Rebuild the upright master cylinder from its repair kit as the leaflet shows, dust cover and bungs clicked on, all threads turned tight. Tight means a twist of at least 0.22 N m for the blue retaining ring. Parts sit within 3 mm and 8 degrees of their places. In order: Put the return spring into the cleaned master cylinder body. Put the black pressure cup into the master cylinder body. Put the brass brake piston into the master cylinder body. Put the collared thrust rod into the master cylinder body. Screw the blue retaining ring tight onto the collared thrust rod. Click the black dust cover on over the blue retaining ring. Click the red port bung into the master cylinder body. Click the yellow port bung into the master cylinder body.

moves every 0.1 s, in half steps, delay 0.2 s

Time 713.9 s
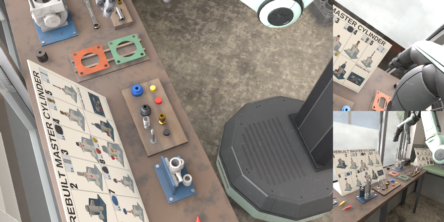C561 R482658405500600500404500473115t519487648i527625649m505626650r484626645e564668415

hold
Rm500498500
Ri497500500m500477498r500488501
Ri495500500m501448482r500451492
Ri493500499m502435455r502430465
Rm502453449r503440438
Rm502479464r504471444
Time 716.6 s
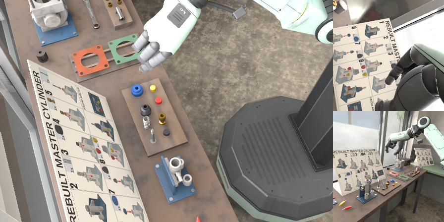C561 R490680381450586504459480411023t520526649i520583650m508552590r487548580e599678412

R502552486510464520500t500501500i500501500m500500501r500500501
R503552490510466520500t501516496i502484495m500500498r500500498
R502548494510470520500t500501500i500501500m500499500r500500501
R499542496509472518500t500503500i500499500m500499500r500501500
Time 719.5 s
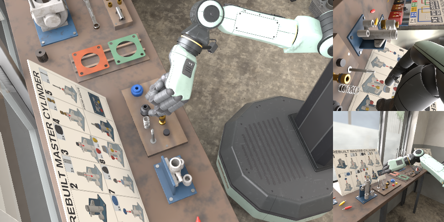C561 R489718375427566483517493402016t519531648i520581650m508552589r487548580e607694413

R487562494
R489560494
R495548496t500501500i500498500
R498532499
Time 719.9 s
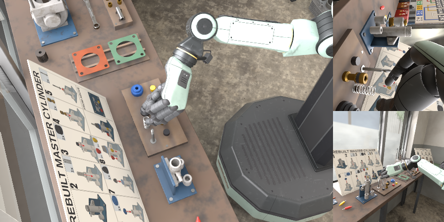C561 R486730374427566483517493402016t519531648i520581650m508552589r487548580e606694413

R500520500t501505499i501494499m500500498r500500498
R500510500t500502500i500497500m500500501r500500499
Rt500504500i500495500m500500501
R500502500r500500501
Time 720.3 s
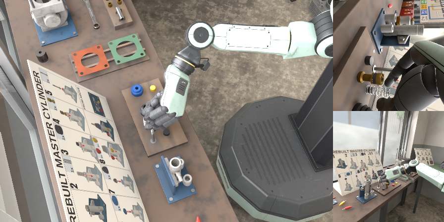C561 R486737374427566483517493402012t520534648i521577650m508552588r487548579e605694413

Rt500503500i501495500
Rt500503500i501495500
Rt500504500i501495500
Rt500499500i500499500
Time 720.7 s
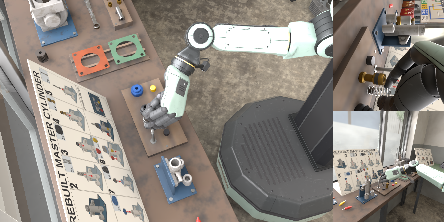C561 R486737374427566483517493402007t520537648i521572650m508552590r487548580e605694413

Rt500503499i500496498m500500499r500500499
R500496500t501507498i501492497m500500496r500500497
R500482500t501510497i501491497r500500496
R504464499m500500496
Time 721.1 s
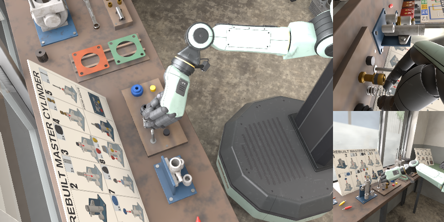C561 R486737374427566483517493402005t519537648i522570650m508553588r487548579e605694413

R522444497t501510498m500500496r500500496
R540432488t501509498m500500496
R549428465m500500496r500500497
R548430442m500500496r500501497
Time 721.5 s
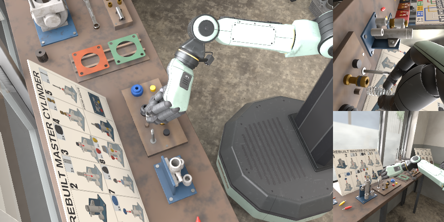C561 R489727373427566483517493402004t519538648i521570650m508553584r487548574e607694413

R541438425
R536446415m500500497r500501497
R532456407m500500497r500501497
R529464404
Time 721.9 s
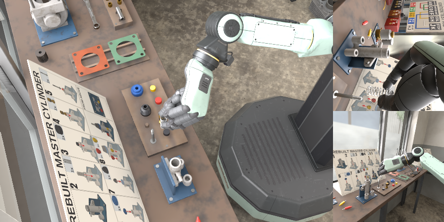C561 R499713359427566484516494402004t519539648i521570650m508553579r487549571e614694413

R524480413497498501500m500501498r500501498
R517494428
R508508454
R504516482
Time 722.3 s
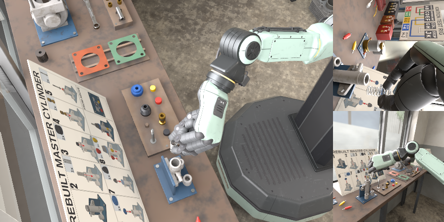C561 R505706340427566484516494402004t519539648i521570650m508553576r487550568e612694413

R501514496
R500506500
hold
hold
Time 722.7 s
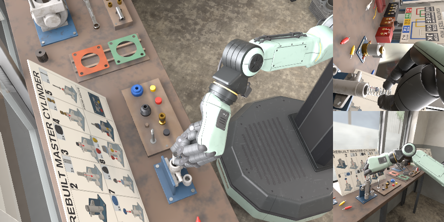C561 R506708335427566483517493402005t519539648i521570650m508554576r487551568e612694413

R498504499
R498506499503500499500
R498508499
R500512500
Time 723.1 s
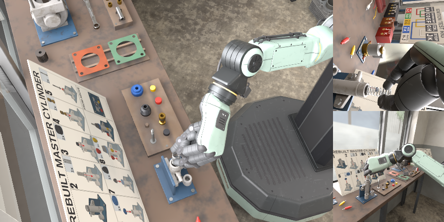C561 R506709335427566483517493402005t519539648i521570650m508554576r487551568e612694413

R502518501
R502524501
R500524500
R498518499
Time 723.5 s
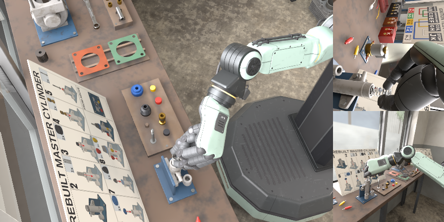C561 R506712335427567484517494402005t519539648i521570650m508554576r487551567e612694413

R500510500
hold
R500500500
hold
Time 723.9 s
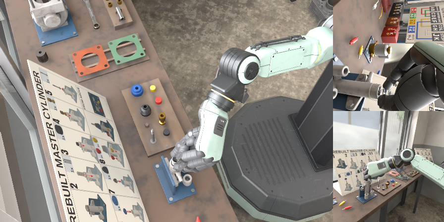C561 R506716335427567484517494402005t519539648i521570650m508554576r487551567e613694414

Rt501507498i501494498r500501500
R500498500t500502499i500498499
Rt500499500i500501500r500499500
R500498500r500499500
Rt500499500i500501500
Rt500499500i500501500
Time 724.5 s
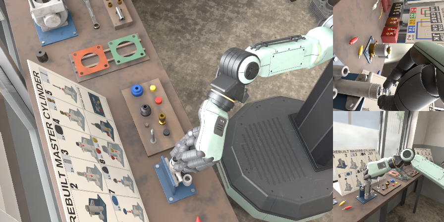C561 R506716335427567483517494402006t519538648i521571650m508554576r487551567e613694414

Rt500497500i499503500
Rt500496500i499504500
R504496501t500498500i499504500m500500502r500499503
R510486503t500497500i499505500m500501505r500499506
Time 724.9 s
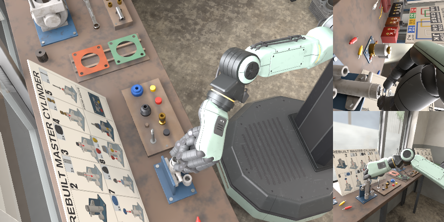C561 R506716335427567483517494402010t519535648i521573650m508554576r487550567e613694414

R514482515500504500500t500499500m500499505r500500508
R512490540501512503500m500499509r500499507
R508504561501520503500i500501500r500499506
R495520576501528504500m499501504
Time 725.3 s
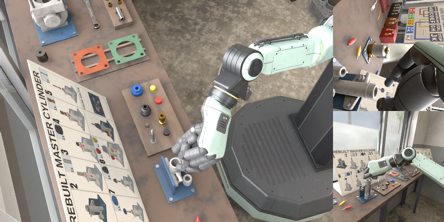C561 R507713337427566484516494401015t519533648i520579650m508554580r487549573e615694414

R485534579503534505500m499500503
R483544574503536505500r500500501
R481552565504534506500m500500502
R486546544503524505500m500500502
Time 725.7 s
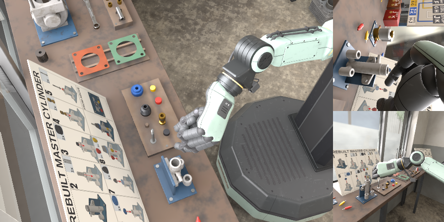C561 R507717353424565500496495400015t519532648i520580650m508553587r487548579e625693419

R493522517501512504500
R499506504
hold
hold
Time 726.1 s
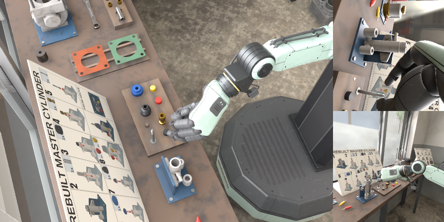C561 R504725363423562514478495402015t519532648i521580650m508553589r487548579e629692421

R494508504502512501500
R489518509502524501500
R489520507502528501500
R492518504502528501500
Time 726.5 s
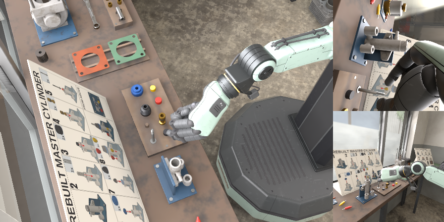C561 R503726364424562518474496403015t519532648i521580650m508552590r487548579e629692421

R495518503500526500500
R496522501499526502500
R494518498501522503500
R496510499502512501500
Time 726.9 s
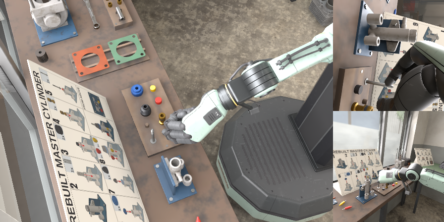C561 R502731366429562534455497411015t519532648i521580650m508552590r487548579e625693422

hold
hold
R499512502
R495528503
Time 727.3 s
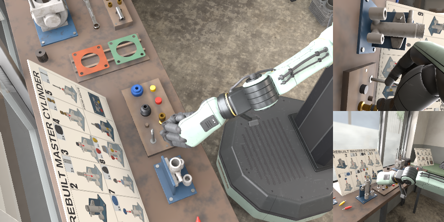C561 R501733366433561542446497416015t519532648i521580650m508552590r487548579e622693421

R492538504
R494540504t501501500i500499500
R499532504i500498500
R500518500t501505499i501495499m500500498r500500498
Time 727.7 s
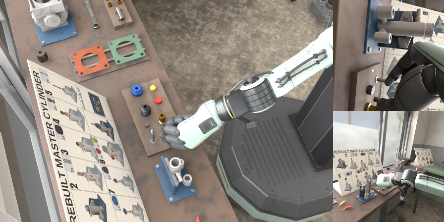C561 R500738367432561542446497416015t519532648i521580650m508552590r487548579e622693420

R500510500t500502500i500498500m501500500r500500501
Rt500503500i500496500m500500501r500500501
Rm500500501
Rt499503500i500496500
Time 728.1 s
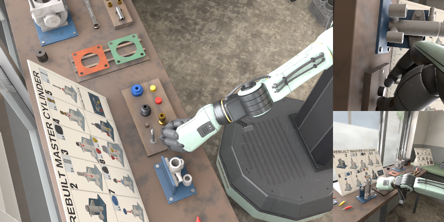C561 R500744367432561542446497416010t520535648i521577650m508552589r487548579e621693420

Ri500496500
Rt500503500i501496500
Rt500500501i500499500
Rt501502500i501497499m500500499r500500499
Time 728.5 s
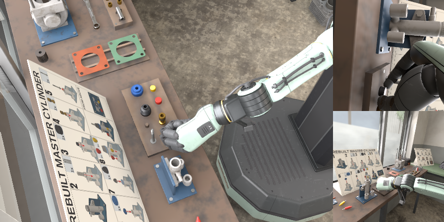C561 R500743367432561542446497416006t519537648i521573650m508552590r487548580e621693420

R500498500t501506498i501494498m500500496r500500497
R500482500t501509497i501492497r500500496
R501464496500496500500t501510497i501491497m500500496
R504446489500486500500m500500496r500500496
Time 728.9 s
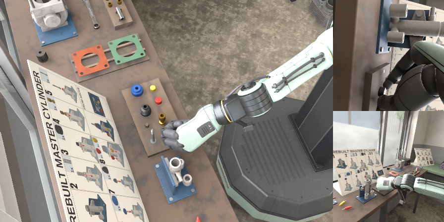C561 R500743367432561542446497416005t520538649i522572650m508553588r487548579e621693420

R505434483500476500500m500500496
R507432473500470500500m500500496r500500497
R508436463500466500500m500500496r500501497
R510442455500464500500r500501497
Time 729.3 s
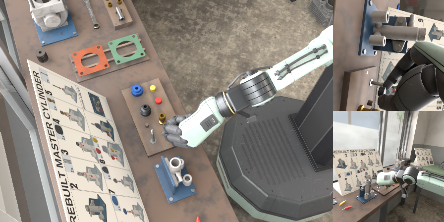C561 R500730364428561532458497410004t520539648i521571649m508553582r487548574e624693421

R510446449500464500500m500500497r500501497
R511452439498462499500m500500497r500501497
R511458432498462499500
R511472432500468500500m500501498r500501498
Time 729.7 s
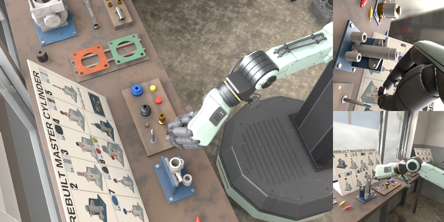C561 R503717352421561511484498401004t520539648i521571649m508553578r487550570e622693419

R511486434500478500500
R509504452499488497500
R505514478
R502514494
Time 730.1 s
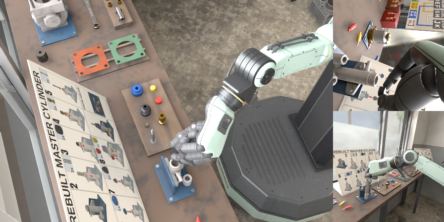C561 R505712338420560496503498400005t520539648i521571649m508554576r487551568e617694416

R501506498
R500502500500498500500
hold
hold
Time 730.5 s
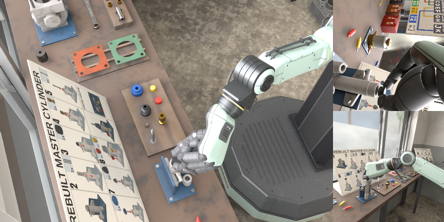C561 R506715335421561494505497400005t520539648i521571649m508554576r487551568e616694416

hold
R500502500499500497500
R500506500
R500508500
R500510500
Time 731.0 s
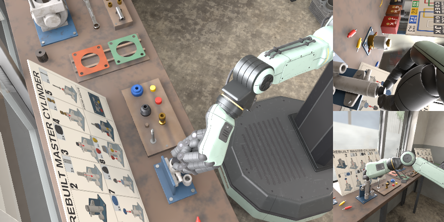C561 R506715335421561493506497400005t520539648i521571649m508554576r487551568e616694416

hold
hold
hold
Rt500505499i500496499
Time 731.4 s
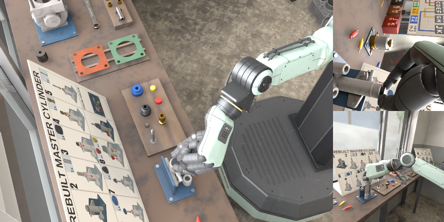C561 R506717335422562493506497400005t520539648i521571650m508554576r487551568e616694416

R500498500t499500500i500499500
Rt500499500i500501500
hold
Rt501499500i500501500
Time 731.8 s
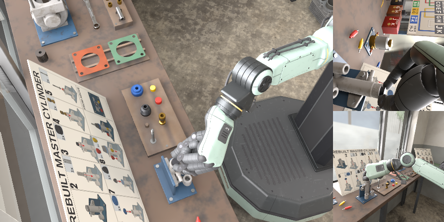C561 R506716335422562493506497400006t519538648i521572650m508554576r487551568e616694416

Ri500501500
Rt500497500i499503500
R502496501t500499500i500501500
R510486501t500495500i499506500m500499503r500499503
